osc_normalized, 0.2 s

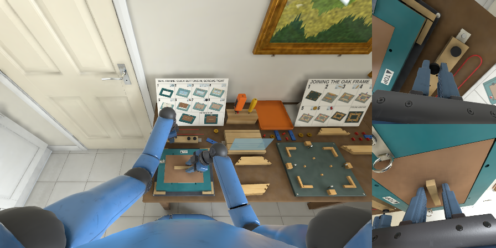R 398 -16 44, 0 55 -83, -100 0 0, 31. L 562 85 50, -1 0 -100, 94 34 -1, 19. Base. Head 0 55. Camera 100 0 858, 57 0 -82, 0 -100 0

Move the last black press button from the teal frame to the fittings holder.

[0.000, 0.000, 0.000, 0.000, 0.000, 0.000, 0.35, 0.126, 0.022, -0.026, 0.000, 0.000, 0.000, 1.00, 0.000, 0.000, 0.000, 0.000, 0.000]
